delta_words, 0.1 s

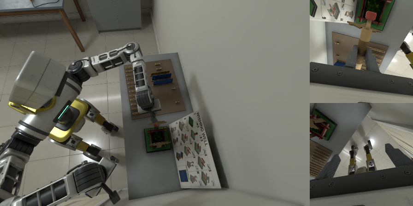R -156 674 -18, 0 100 -1, -50 0 -86, 110. L 25 817 295, 23 97 4, -96 23 -15, 19. Base. Camera 1123, 4 92 40, 100 -4 0

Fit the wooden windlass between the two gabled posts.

R right 0 L left 31 up 7 near 44 tipnear 1 cw 1 tipleft 3 close 19 B500500500
